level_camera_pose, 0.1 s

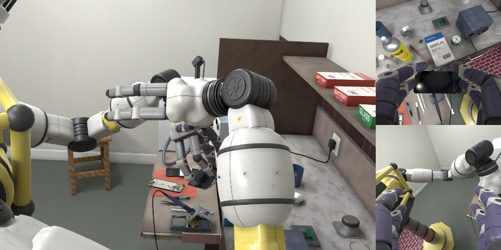R -88 353 973, -66 39 64, 75 34 57, 202, tips 29 -117 235, 29 116 235, -29 116 235, -29 -116 235. L 105 636 1190, 49 84 -22, -42 0 -91, 65, tips 29 48 233, 29 -42 232, -29 -77 235, -29 76 235. Camera 920, 2 37 93, 100 -4 0
R478588493434539564575534557202t500500500i500500500m500500500r500500500 L526659548549584478458500409065t500500500i500500500m500500500r500500500

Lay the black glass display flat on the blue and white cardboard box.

R478588493434538564575534557202 L533661539545583469443500418064m500515500r500485500
